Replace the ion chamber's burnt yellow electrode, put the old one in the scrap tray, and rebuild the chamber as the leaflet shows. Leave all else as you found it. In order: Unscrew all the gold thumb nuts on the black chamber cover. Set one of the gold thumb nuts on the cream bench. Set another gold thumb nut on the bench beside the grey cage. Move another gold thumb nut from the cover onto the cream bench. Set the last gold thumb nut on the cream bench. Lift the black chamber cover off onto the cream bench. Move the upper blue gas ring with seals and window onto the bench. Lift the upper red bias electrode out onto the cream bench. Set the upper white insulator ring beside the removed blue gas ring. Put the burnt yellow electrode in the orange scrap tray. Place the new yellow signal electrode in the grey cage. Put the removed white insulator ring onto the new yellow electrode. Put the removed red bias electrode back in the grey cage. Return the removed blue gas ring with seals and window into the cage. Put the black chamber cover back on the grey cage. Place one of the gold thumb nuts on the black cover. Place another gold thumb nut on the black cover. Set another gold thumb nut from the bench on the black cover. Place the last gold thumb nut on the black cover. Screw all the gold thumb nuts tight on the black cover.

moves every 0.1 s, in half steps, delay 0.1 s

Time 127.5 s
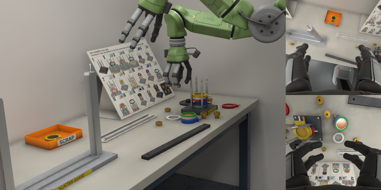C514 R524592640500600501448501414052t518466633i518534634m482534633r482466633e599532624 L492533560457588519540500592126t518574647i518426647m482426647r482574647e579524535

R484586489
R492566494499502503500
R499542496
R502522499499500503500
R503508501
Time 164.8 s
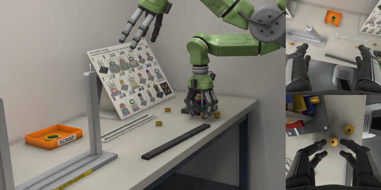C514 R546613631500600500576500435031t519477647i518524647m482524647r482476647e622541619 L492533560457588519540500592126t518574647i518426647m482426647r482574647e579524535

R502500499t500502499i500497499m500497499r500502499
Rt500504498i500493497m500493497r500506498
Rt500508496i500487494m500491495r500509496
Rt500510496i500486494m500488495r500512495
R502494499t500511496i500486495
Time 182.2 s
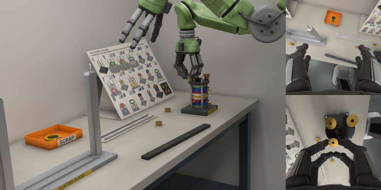C514 R537582656500600500578500437019t518483646i518517646m482507642r482493643e609530629 L492533560457588519540500592126t518574647i518426647m482426647r482574647e579524535

R502500499t500499500i500501500m500501500r500499500
Rt500498500i500501500m500502500r500498500
Rt500498500i500502500m500503500r500497500
Rt500497500i500503500m500503500r500497500
Rm500503500r500497500
Rm500508502r500493502
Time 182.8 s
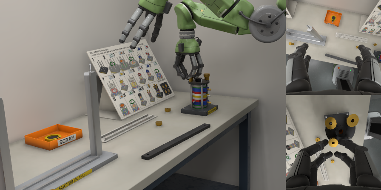C514 R537582656500600500578500437026t518479647i518521647m482510643r482489643e609530629 L492533560457588519540500592126t518574647i518426647m482426647r482574647e579524535

Rt500499500m500509503r500491503
R504488499t500499500m500509503r500491503
R504470501m500506502r500493502
R509452514t500497500i500503500m500507501r500493501
R518442534
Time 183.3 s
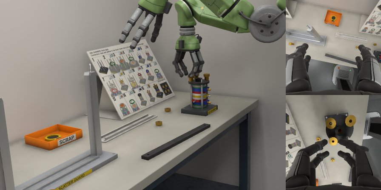C514 R538576657500600500578500437029t518477647i518522647m482521646r482479646e609528629 L492533560457588519540500592126t518574647i518426647m482426647r482574647e579524535

R529454556
R538480576
R540508584
R539528582
R538546576e513506525
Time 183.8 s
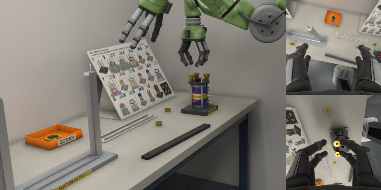C514 R547573676500600499578500437034t518475647i518525647m482525646r482475646e611526636 L493532560457588519540500592126t518574647i518426647m482426647r482574647e579524535

R534558567
R529568558
R524578547
R518584536
R513588525
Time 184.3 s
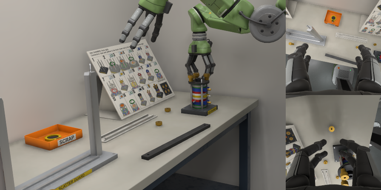C514 R554593692501600499578499437034t518475647i518525647m482525646r482475646e613530642 L493532560457588519540500592126t518574647i518426647m482426647r482574647e579524535

R509580514
R506562504
R503538501
R502518499
R501506497
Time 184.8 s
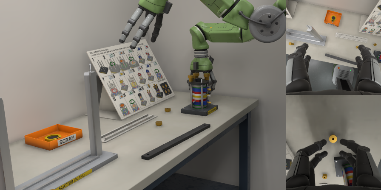C514 R555608694500600499578499437034t518475647i518525647m482525646r482475646e612533644 L493533560457588519540500592126t518574647i518426647m482426647r482574647e579524535

R501502497
hold
hold
R502508499
R502518499
R502522499
